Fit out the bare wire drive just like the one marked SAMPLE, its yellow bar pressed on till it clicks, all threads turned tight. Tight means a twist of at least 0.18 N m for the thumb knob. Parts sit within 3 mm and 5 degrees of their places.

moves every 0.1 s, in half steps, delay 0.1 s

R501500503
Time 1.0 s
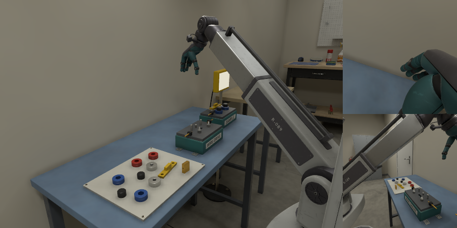C517 R521532531500600500446500584093t515490622i521603619m504605623r487605619l472601598e549497492

B497502500
B489507500
B478513500
B467519500
B459524500
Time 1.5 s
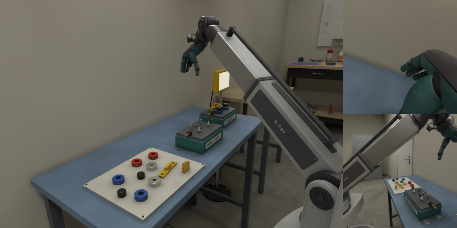C517 R521533524500600500446500584093t515490622i521603619m504605623r487605619l472601598e549497486

R500498496 B452529500
B447532500
B445532500
B445532500
B449531500
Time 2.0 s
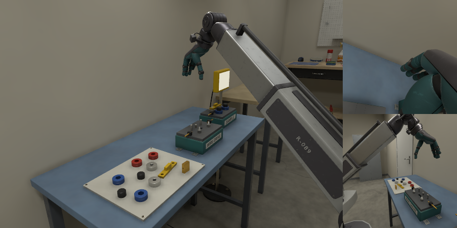C517 R522532493500600500446500584093t515490622i521603619m504605623r487605619l472601598e550497457

B454528500
B461523500
B470517500
B481511500
hold
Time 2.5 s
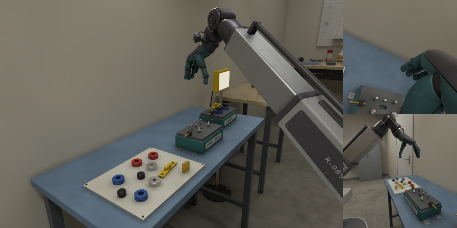C517 R522532469500600500446500584093t515490622i521603619m504605623r487605619l472601598e551497431

hold
hold
hold
hold
hold
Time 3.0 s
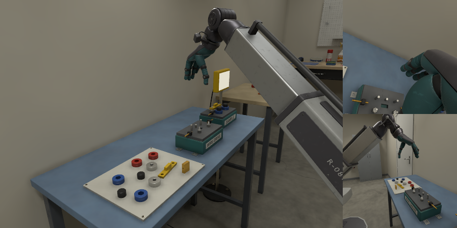C517 R522532468500600500446500584093t515490622i521603619m504605623r487605619l472601598e551497428

hold
Rm500499500
Ri498500500m500485501r500493502l500498501
Ri496500500m500461494r500464501l501481507
Ri495500500m501442477r501442485l504457503
Rm502449466r503439464l509440482
Rm502470470r504461462l509452467
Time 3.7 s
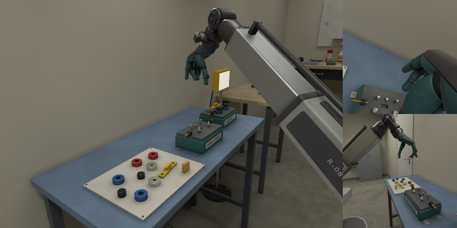C517 R522532468500600500446500584075t515490622i517603619m505556611r487558615l474571605e551497429

Ri499500500r503484472l507474470
Rm501497493r501497489l503492484
Rm500499498r500499495l502498495
R498508495500506500500t500504500i500497501r500499497l501500498
R494522484500516500500t500508500i500494502
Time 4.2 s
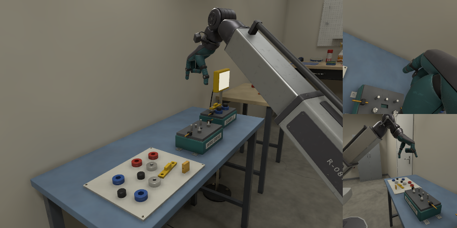C517 R522532468500600500447500585065t515490622i516603619m506536587r491532580l482532572e551497429

R491534475500524500500t500510500i500491503
R492536473500528500500t500511500i499490503
R491534475500528500500t500511500i499489502
R491534475500526500500t500511500i500489502
R489536474500526500500t500510500i500489501
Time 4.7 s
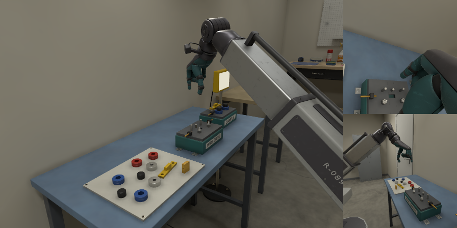C517 R520541461500600500467500594042t515506622i515589622m506536587r491531579l482533571e546504420

R492536473500526500500t500507500i500490501
R489536474498526499500t500506500i500494500
R491536475498526499500t500504500i500496500
R491536475500526500500t500505500i500501500
R492536473500526500500t500499500i500501500
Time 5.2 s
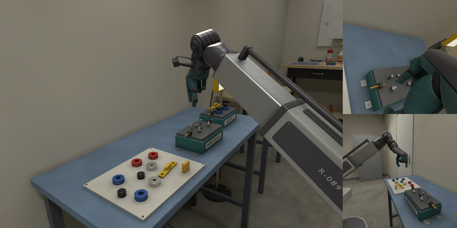C517 R518551453500600500491500600026t515516622i515577623m506536587r491531579l482533571e539513411

R491536475498526499500t500501500i499500500
R489534474498528499500t500501500i500501500
R491534475500528500500t500503500
R491536475500526500500
R491536475498526499500
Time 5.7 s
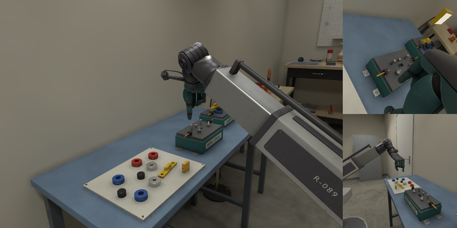C517 R515560446499600501516500599024t515519622i515579623m506536587r491531579l482533571e531521403

R489536474498526499500
R491536475500526500500t500505499i500499500m500500499r500500498l501500500
R492536473500526500500t502521494i502482499m500499496r500499496l501499497
R491536475498526499500t500499500i500502500m500501500r500500499l501500500
R490536476498526499500i499503500m500500501l500500501
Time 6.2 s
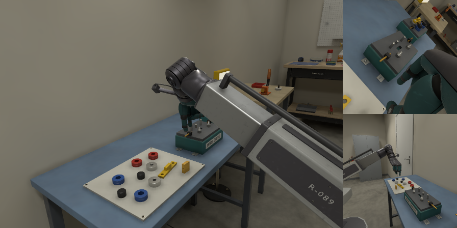C517 R513570438499600501539500592008t516530620i516571623m506536585r491531577l482532569e524529397

R493538480498526499500i499505500
R494540482498526499500t499497501i499497500
R496540488500526500500t500499500i500498500
R498542495500526500500
R500530500498518499500
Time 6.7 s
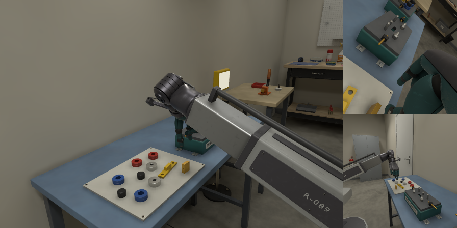C517 R511580433500600501560500580020t515520622i515575623m506536587r491532578l482532570e517538394

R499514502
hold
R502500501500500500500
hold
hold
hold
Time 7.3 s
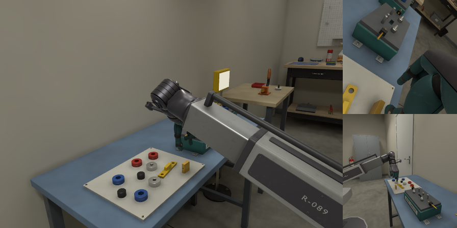C517 R511583433500600500564500576021t515520622i515575623m506536587r491532578l482532570e515541395

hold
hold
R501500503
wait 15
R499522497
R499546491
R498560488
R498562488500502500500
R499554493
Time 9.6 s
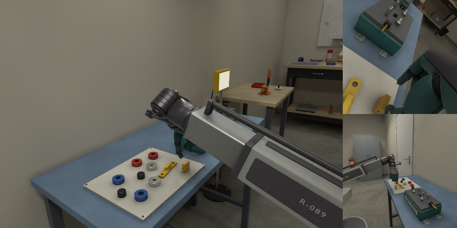C517 R511591431500600500564500577021t515520622i515575623m506536587r491532578l482532570e515548393

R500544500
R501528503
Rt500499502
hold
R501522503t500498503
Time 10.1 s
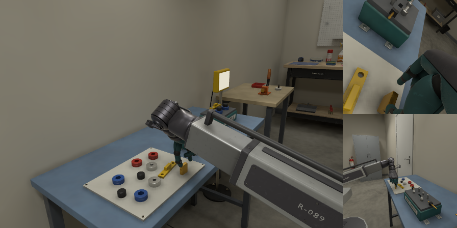C517 R510598430499600499565501576020t515520620i515575623m506536587r491532578l482532570e515554393

R501520503
R502496501
R502480501t501505500
R501476503
R499478502t501504500
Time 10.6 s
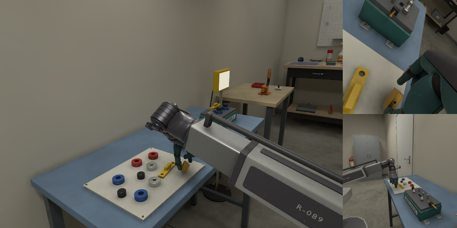C517 R511599430500600500565500576024t515517623i515575623m506536587r491532578l482532570e515555392

R494484493
R488490486t500501499
R489494489t500499499
hold
hold
